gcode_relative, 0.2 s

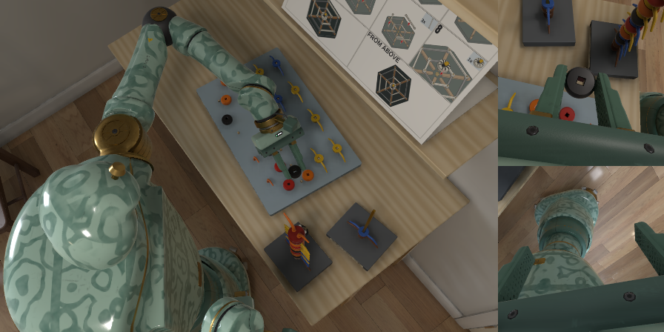R 282 -159 293, 0 0 -100, 0 -100 0, 110. L 418 206 191, 30 -65 -69, -91 -42 0, 31. Base. Camera 380 -198 1187, -6 40 -92, 99 -10 -11

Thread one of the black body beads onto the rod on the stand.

T2 G91 G1 X31.2 Y-33.9 Z26.7 A0.3 B0.5 C2.3 S21.4
